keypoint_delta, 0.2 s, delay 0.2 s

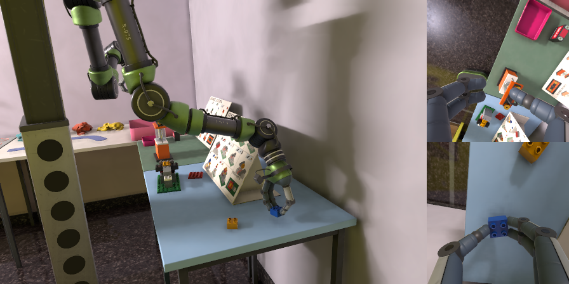R 172 441 823, -1 100 2, -55 -2 84, 25, tips 0 -20 144, 12 22 146, -12 22 146. L -451 129 1639, 0 100 -1, 82 0 57, 35, tips 0 26 129, 12 -26 131, -12 -26 131. Base. Camera 492, -2 26 97, 100 6 0

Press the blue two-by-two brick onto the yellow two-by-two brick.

R443448559496499515500500481t500523489i500480492m500480492 L500500500496500498503500503t500499500i500500499m500500499 B500500500
